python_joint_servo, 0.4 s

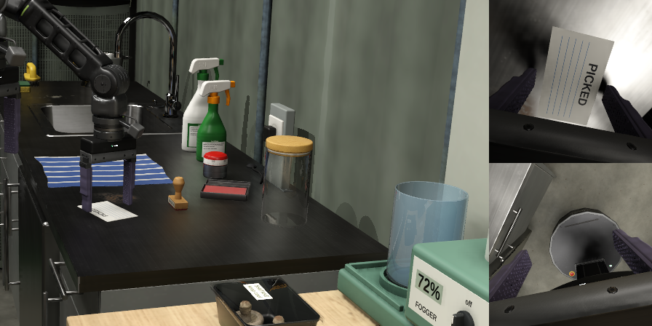R joints -48 20 -5 95 -13 80 47, 389 43 204, 0 0 -100, 0 -100 0, 110. L joints 66 7 40 117 -29 53 -35, 385 417 22, 0 0 -100, -42 -91 0, 90. Torso joints 558. Camera 1322 -1008 541, -39 89 -24, 91 41 6
right.servo_j([-0.841, 0.345, -0.087, 1.656, -0.227, 1.393, 0.825])
right.gripper.move(0.110)
left.servo_j([1.154, 0.116, 0.699, 2.035, -0.500, 0.917, -0.612])
left.gripper.move(0.090)
torso.move(0.558)

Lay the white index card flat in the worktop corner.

right.servo_j([-0.841, 0.345, -0.086, 1.654, -0.227, 1.395, 0.824])
left.servo_j([1.231, 0.153, 0.783, 2.041, -0.549, 0.903, -0.572])
